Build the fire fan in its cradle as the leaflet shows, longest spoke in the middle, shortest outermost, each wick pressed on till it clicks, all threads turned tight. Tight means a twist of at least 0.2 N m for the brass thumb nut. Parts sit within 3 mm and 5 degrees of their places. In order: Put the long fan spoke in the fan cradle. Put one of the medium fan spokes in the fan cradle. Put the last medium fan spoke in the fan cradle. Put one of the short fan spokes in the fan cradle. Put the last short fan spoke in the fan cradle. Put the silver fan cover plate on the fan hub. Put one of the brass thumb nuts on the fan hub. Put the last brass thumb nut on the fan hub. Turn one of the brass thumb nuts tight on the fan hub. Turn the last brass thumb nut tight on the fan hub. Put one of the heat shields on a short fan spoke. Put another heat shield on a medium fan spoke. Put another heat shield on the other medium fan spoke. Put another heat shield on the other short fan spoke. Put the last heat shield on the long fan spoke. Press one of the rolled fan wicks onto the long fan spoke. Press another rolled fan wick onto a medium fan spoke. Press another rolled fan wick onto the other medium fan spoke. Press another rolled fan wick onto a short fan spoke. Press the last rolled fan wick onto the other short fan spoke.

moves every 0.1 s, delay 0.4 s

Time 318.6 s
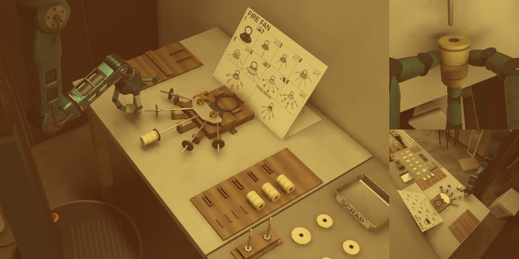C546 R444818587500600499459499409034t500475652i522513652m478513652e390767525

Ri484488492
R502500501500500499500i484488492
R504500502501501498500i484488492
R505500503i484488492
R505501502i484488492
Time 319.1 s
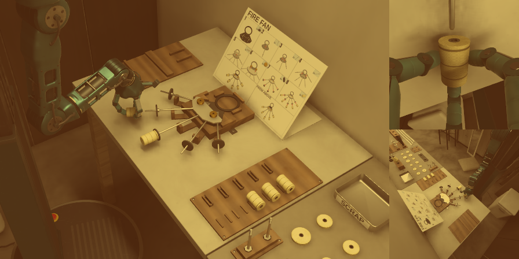C546 R444820587500600500459500409034t500475652i522513652m478513652e390767525

R506500501i484488492
R506500500i484488492
R506500500i484488492
R506500501i484488492
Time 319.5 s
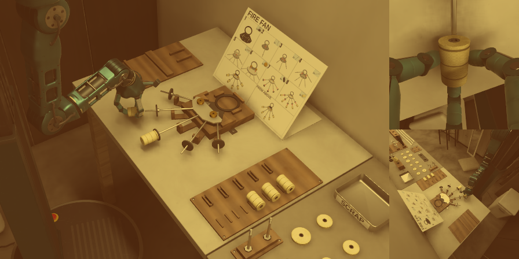C546 R445820588502600500458501409034t500475652i522513652m478513652e391767525

R506499501i484488492
R506499501i484488492
R506500501i484488492
R506500501i484488492
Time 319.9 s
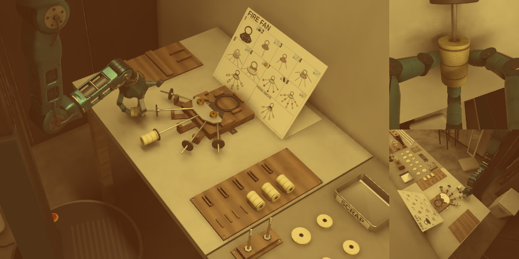C546 R448820588502600500458501409034t500475652i522513652m478513652e392768527

R506500500i484488492
R506499500i484488492
R506499501i484487492
R506500501i484487492
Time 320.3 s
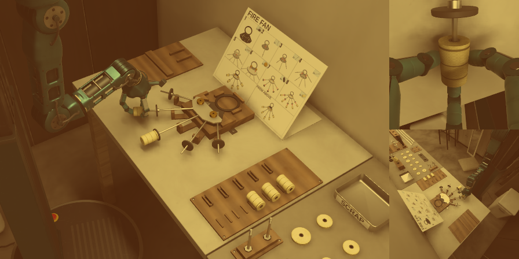C546 R451820589502600500458501409034t500475652i522513652m478513652e393768529

R506500501i485487492
R506499500i485487492
R506499500i485487492
R506500501i485487492
